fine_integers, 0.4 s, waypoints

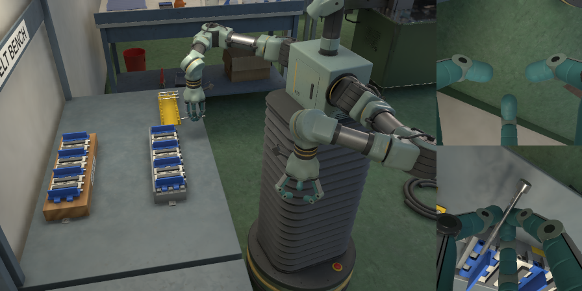R 459 -251 95, 0 0 -100, 17 99 0, 3, tips 0 -16 146, 5 1 148, -7 2 148. L 360 418 192, 0 1 -100, -58 -81 -1, 36, tips 0 26 132, 23 -13 132, -22 -13 132. Base. Camera 847 1094 942, -28 -77 -58, -94 35 -1
45867,-25113,9479,2673,31278,-34,302,0,-1643,14630,504,132,14799,-663,188,14827,36034,41844,19206,-29853,9589,-19,3589,0,2589,13223,2255,-1303,13221,-2231,-1316,13244,0,0,0

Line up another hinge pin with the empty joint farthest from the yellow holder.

49024,-12949,8913,2676,31291,48,0,0,-1255,14478,-386,-242,14341,330,-209,14313,36054,41898,19186,-29851,9591,-24,3580,0,2658,13216,2284,-1310,13235,-2186,-1346,13261,2,-10,0
